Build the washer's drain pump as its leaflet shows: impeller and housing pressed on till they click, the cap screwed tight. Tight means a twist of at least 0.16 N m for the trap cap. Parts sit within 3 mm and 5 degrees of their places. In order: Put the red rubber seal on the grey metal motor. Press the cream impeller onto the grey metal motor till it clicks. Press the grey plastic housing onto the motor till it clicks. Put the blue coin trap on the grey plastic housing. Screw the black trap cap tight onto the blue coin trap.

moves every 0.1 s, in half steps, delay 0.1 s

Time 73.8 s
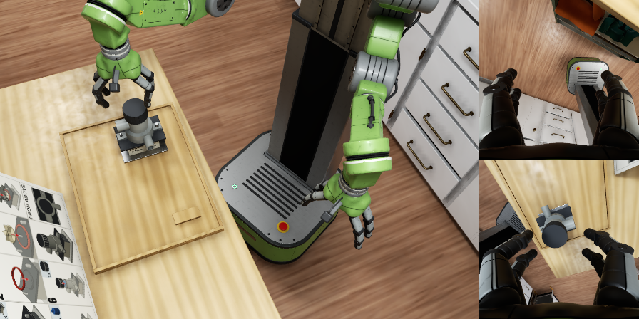C558 R446719434500600500400500490079t519452646i518547647m482548647r482453647e493685489 L567739370500600500426500567126t518574647i518426647m482426647r482574647e586701441

R497488497500492500500
hold
hold
hold
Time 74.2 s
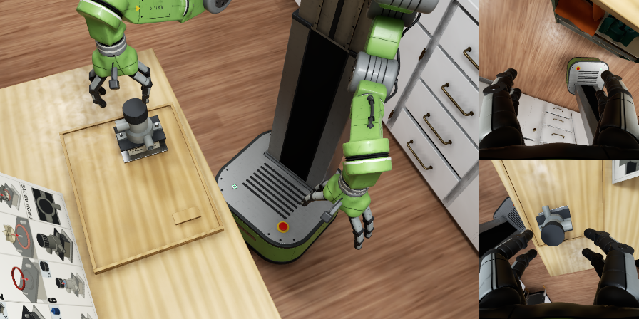C558 R445716433500600500401500484079t519452646i518547647m482548647r482452647e492681487 L567739370500600500426500567126t518574647i518426647m482426647r482574647e586701441

hold
hold
R500500503
hold
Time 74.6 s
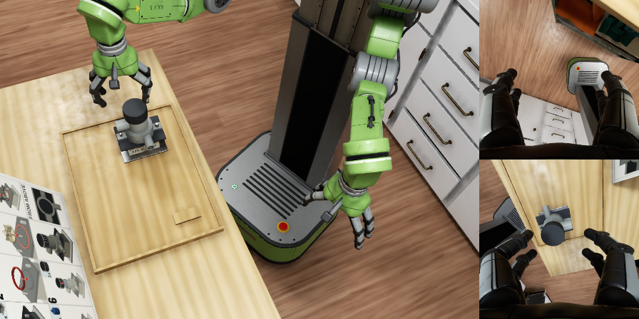C558 R445716433500600500401500485079t519452646i518547647m482548647r482452647e492681487 L567739370500600500426500567126t518574647i518426647m482426647r482574647e586701441

hold
hold
hold
hold
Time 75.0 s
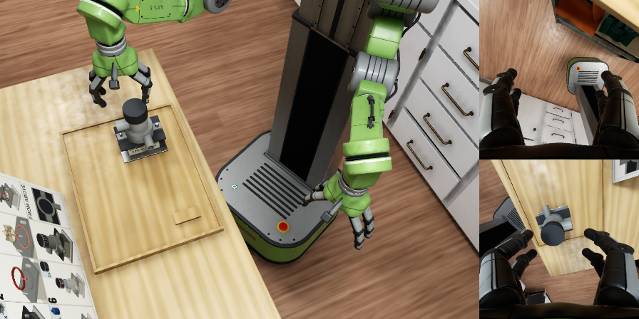C558 R445717433500600500401500485079t519452646i518547647m482548647r482452647e492682487 L567739370500600500426500567126t518574647i518426647m482426647r482574647e586701441

done
